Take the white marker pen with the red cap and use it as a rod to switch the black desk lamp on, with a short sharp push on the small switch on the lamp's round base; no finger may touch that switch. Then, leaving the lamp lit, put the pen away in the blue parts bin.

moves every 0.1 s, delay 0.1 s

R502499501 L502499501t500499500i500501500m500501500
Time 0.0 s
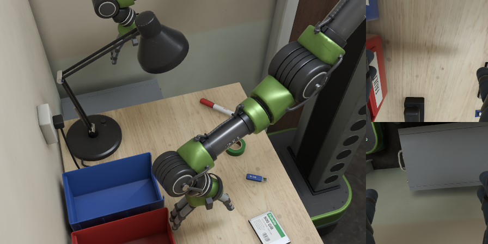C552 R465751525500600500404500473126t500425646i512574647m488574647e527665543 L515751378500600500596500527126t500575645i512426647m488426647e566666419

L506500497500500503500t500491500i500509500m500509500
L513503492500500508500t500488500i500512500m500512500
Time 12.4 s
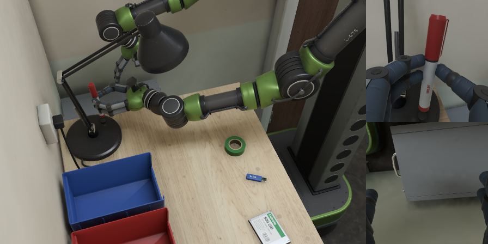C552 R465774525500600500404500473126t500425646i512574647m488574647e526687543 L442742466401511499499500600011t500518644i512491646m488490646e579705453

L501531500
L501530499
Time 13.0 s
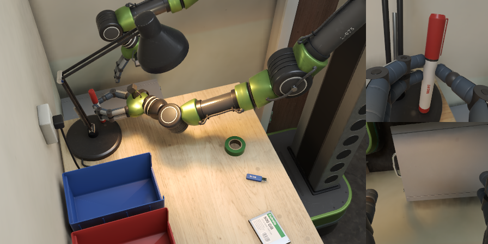C552 R465774526500600500404500473126t500425646i512574647m488574647e526687543 L442749466401510499499500600011t500518644i512490646m488490646e574702452

L502478499
L502490500
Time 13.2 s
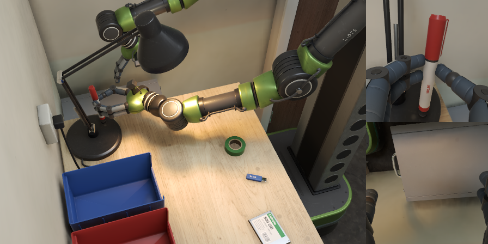C552 R465774525500600500404500473126t500425646i512574647m488574647e526687543 L442744466401511499499500600011t500518644i512490646m488490646e578704452

Li500517492m500517492
hold
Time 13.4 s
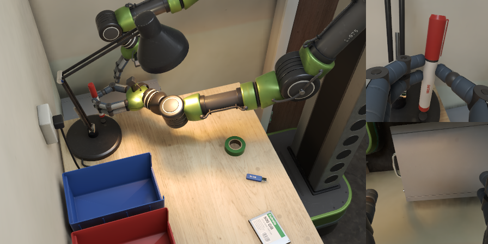C552 R465774525500600500404500473126t500425646i512574647m488574647e526687543 L442742466401511499499500600011t500518644i512490646m488490646e579705453

hold
L510495492504499498500
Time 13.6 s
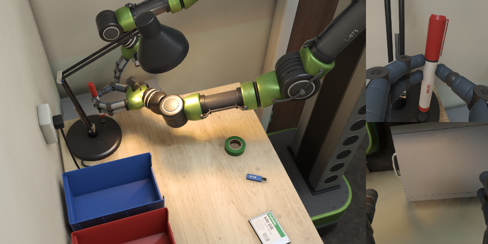C552 R465774525500600500404500473126t500425646i512574647m488574647e526687543 L442741466401511499499500600011t500518644i512491646m488490646e579705453

L520490484508497495500
L530484472513496491500
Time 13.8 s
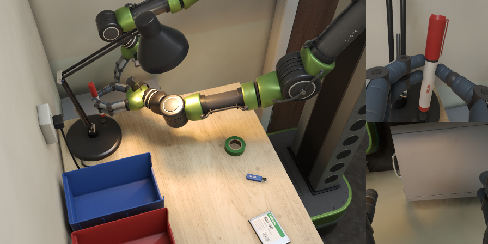C552 R465774525500600500404500473126t500425646i512574647m488574647e526687543 L444741464401513498497496600011t500518644i512491646m488490646e582706452

L534478463516494489500
L534475456518493487500
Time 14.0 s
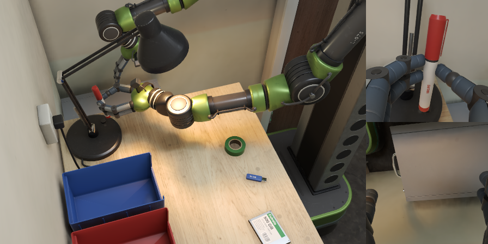C552 R465774525500600500404500473126t500425646i512574647m488574647e527687543 L448738460402518497495491599011t500518644i512491646m488490646e586708452

L531474452518492486500
L526474450517491484500
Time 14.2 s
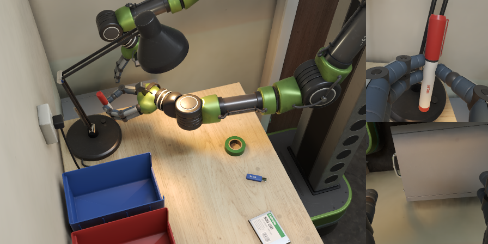C552 R465774525500600500404500473126t500425646i512574647m488574647e527687543 L453735452403526495490481598011t500518644i512491646m488490646e593710451

L522475449516490483500
L518476448515490483500
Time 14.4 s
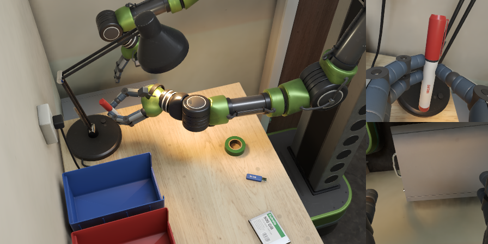C552 R465774525500600500404500473126t500425646i512574647m488574647e526687543 L457731444407535494484473595011t500518644i512491646m488490646e597711450

L516477448515489482500
L513479448514489482500
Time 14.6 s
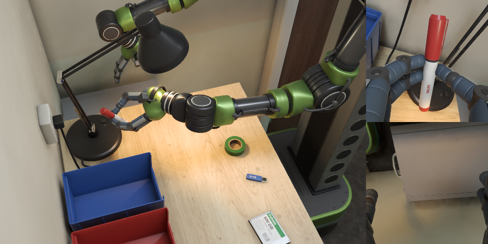C552 R465774525500600500404500473126t500425646i512574647m488574647e526687543 L460727435411545492475468591011t500518644i512491646m488490646e598712448

L512481448513489481500
L509485450511489480500
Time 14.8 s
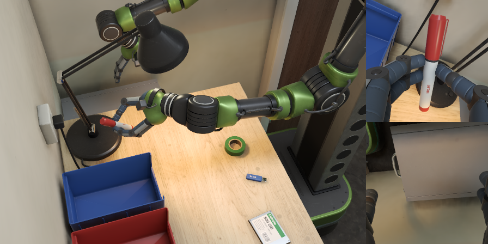C552 R465774525500600500404500473126t500425646i512574647m488574647e526687543 L462724427417554490466464587011t500518644i512491646m488490646e596711446

L507489451510488480500t500481493i500517491
L506493454509488479500
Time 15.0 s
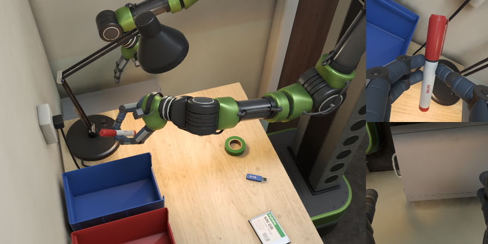C552 R465774525500600500404500473126t500425646i512574647m488574647e526687543 L464722418424564489457463582011t500518644i512491646m488490646e593710443

L505498456508488479500
L504502460507489479500
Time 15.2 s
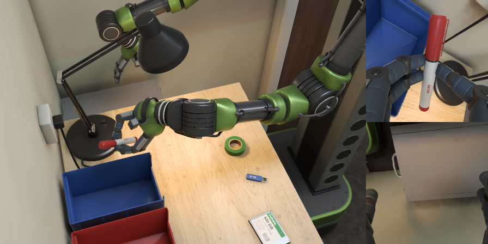C552 R465774525500600500404500473126t500425646i512574647m488574647e526687543 L465721409435575488445465576011t500518645i512491646m488490646e586707438

L502508464507489479500
L501513469506488478500
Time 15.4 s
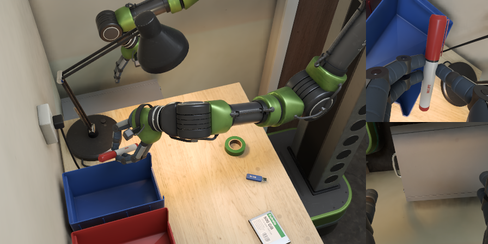C552 R465774525500600500404500473126t500425646i512574647m488574647e526687543 L465723402446583487437469571011t500518645i512491646m488490646e582704435

L500518474505488478500
L499523480504488478500
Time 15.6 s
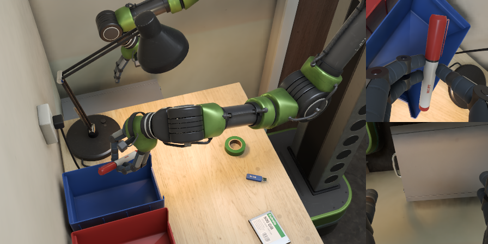C552 R465774525500600500404500473126t500425646i512574647m488574647e527687543 L465725398454588487430474567011t500518645i512491646m488490646e579702433

L498528485504488479500
L498533491504488479500
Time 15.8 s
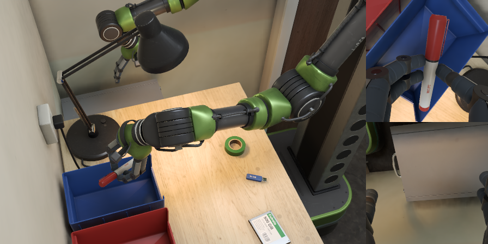C552 R465774525500600500404500473126t500425646i512574647m488574647e527687543 L465729395467593486423482561011t500518645i512491646m488490646e574699431

L497538496504489479500
L498547499503491484500
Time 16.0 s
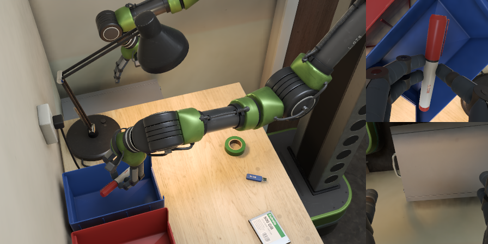C552 R465774525500600500404500473126t500425646i512574647m488574647e527687543 L465737393482598487416492554011t500518645i512491646m488490646e567693428

L499554501501494489500
L501559502
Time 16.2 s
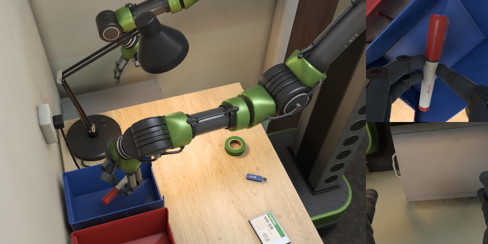C552 R465774525500600500404500473126t500425646i512574647m488574647e527687543 L464743393490599488414497551011t500518645i512491646m488490646e565691428

L501556502500499498500
L502547501
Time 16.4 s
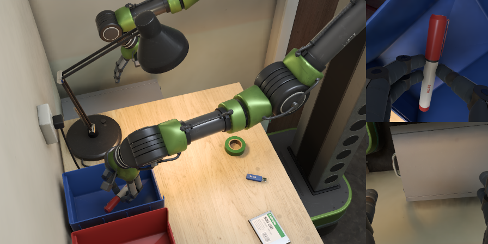C552 R465774525500600500404500473126t500425646i512574647m488574647e527687543 L464753393493599488413500550011t500518645i512491646m488490646e563690428

L502534501
L502520501
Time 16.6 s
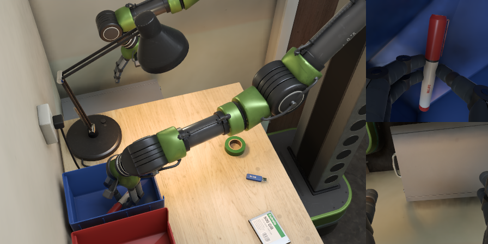C552 R465774525500600500404500473126t500425646i512574647m488574647e527687543 L464761393493599488413500550011t500518645i512491646m488490646e561688427

hold
hold
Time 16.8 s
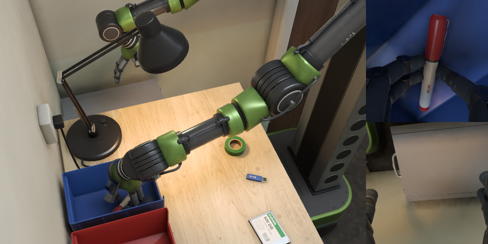C552 R465774525500600500404500473126t500425646i512574647m488574647e527687543 L464765393493599488413500550011t500518645i512491646m488490646e560687427

hold
hold
Lt500490497i500509496m500509496
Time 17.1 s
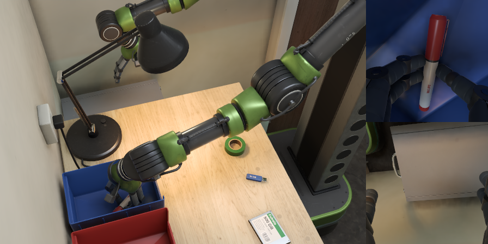C552 R465774525500600500404500473126t500425646i512574647m488574647e527687543 L464765393493599488413500550011t500518645i512491646m488490646e560687427

Lt500501500i500501500m500501500
Lt500501500i500499500m500498500
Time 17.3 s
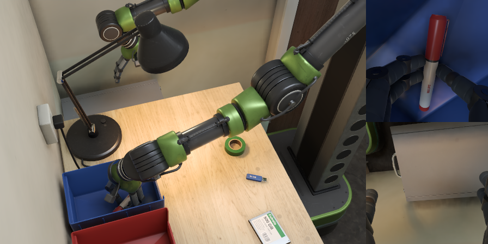C552 R465774525500600500404500473126t500425646i512574647m488574647e527687543 L464765393493599488413500550012t500520645i512490646m488490646e560687427

Lt500502500i500497500m500497500
Lt500503500i500496500m500496500
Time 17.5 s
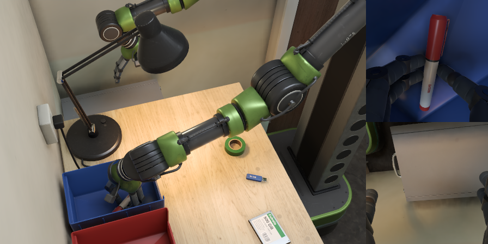C552 R465774525500600500404500473126t500425646i512574647m488574647e527687543 L464765393493599488413500550015t500521645i512489646m488489646e560687427

Lt500505500i500490500m500491500
Lt500504500
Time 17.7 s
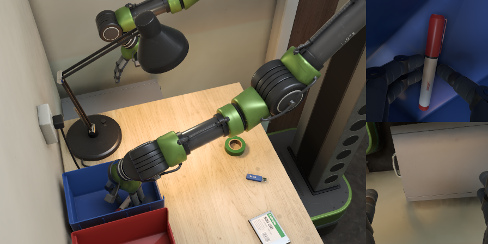C552 R465774525500600500404500473126t500425646i512574647m488574647e527687543 L464765393493599488413500550021t500523645i512486646m488485646e560687427

Lt500501500m500493500
Lt500498500i500496501
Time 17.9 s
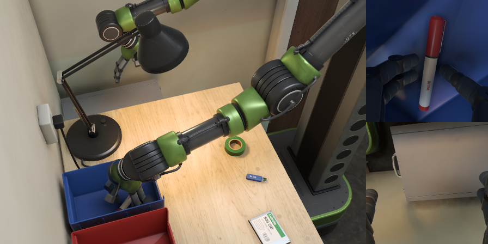C552 R465774525500600500404500473126t500425646i512574647m488574647e527687543 L464765393493599488413500550027t500525645i512481646m488481646e560687427

hold
L501490500
L501476500
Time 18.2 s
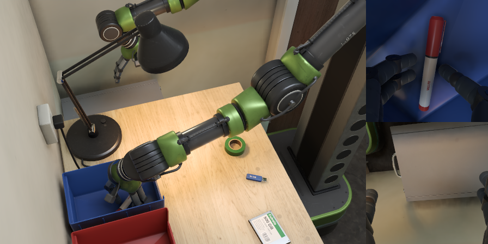C552 R465774525500600500404500473126t500425646i512574647m488574647e527687543 L464765393493599488413500550028t500524645i512479647m488478646e560687427

L501459500
L502445501
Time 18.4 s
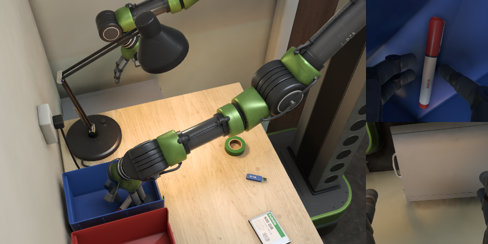C552 R465774525500600500404500473126t500425646i512574647m488574647e527687543 L464761393493599488413500550028t500523645i512478647m488478646e562689427

L507438504t500508500i500491500m500491500
L514438508t500510500i500490500m500490500
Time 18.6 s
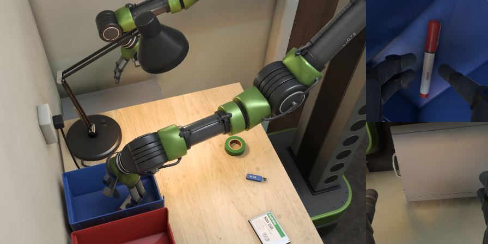C552 R465774525500600500404500473126t500425646i512574647m488574647e527687543 L464752393493599488413500550028t500523645i512478647m488478646e563690428

L526443513
L537449517
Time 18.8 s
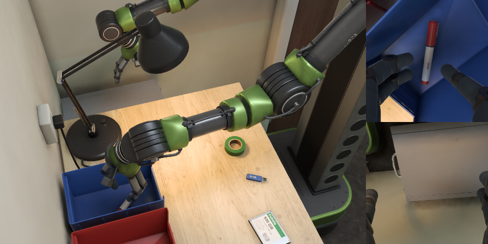C552 R465774525500600500404500473126t500425646i512574647m488574647e527687543 L466744394492599488413500550040t500529646i512472647m488472646e564691429

L543455518
L544463516
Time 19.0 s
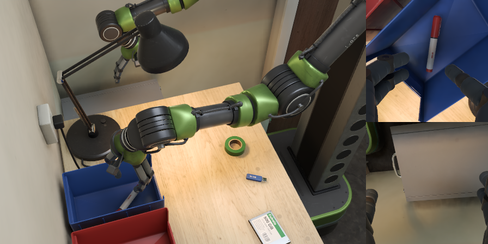C552 R465774525500600500404500473126t500425646i512574647m488574647e527687543 L471735396492599488413500550047t500533645i512469647m488469646e568695430

L535473511
L522485507
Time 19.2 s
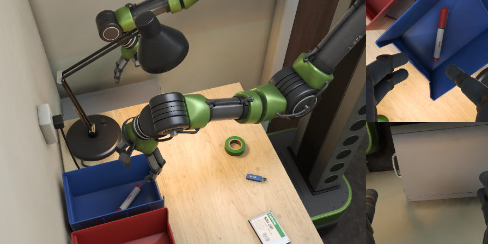C552 R465774525500600500404500473126t500425646i512574647m488574647e527687543 L478728399492599488413499550048t500533645i512468647m488468646e573699432

hold
hold
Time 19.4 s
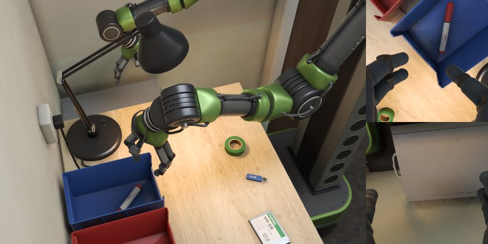C552 R465774525500600500404500473126t500425646i512574647m488574647e527687543 L483725401492599488413499550048t500533645i512468647m488468646e576700433

hold
hold
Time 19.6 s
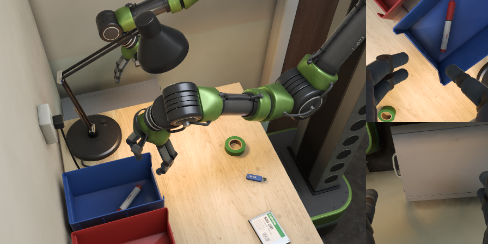C552 R465774525500600500404500473126t500425646i512574647m488574647e526687543 L483725401493599488413500550048t500533645i512468647m488468646e576701433

hold
hold
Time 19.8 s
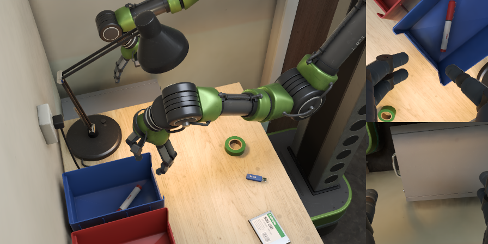C552 R465774525500600500404500473126t500425646i512574647m488574647e526687543 L483725401493599488413500550048t500533645i512468647m488468646e576700433

hold
hold
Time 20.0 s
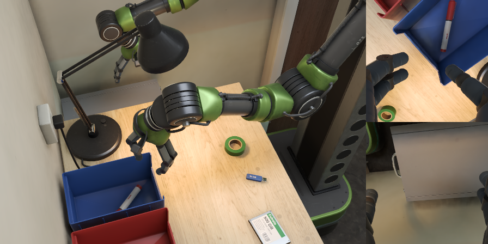C552 R465774525500600500404500473126t500425646i512574647m488574647e527687543 L483725401493599488413500550048t500533645i512468647m488468646e576700433

hold
hold
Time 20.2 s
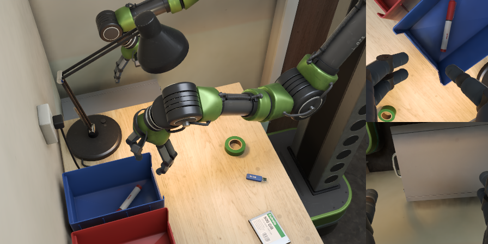C552 R465774525500600500404500473126t500425646i512574647m488574647e527687543 L483725401493599488413500550048t500533645i512468647m488468646e576700433

hold
hold
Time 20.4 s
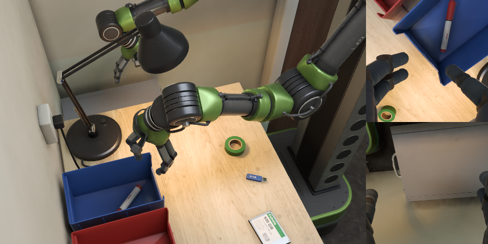C552 R465774525500600500404500473126t500425646i512574647m488574647e527687543 L483725401493599488413500550048t500533645i512468647m488468646e576700433

hold
hold
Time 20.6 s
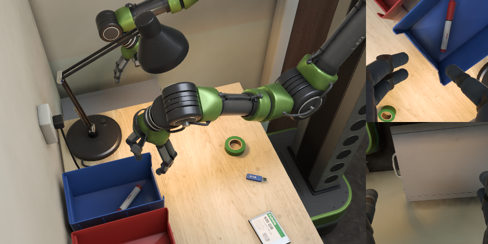C552 R465774525500600500404500473126t500425646i512574647m488574647e527687543 L483725401493599488413500550048t500533645i512468647m488468646e576700433

done
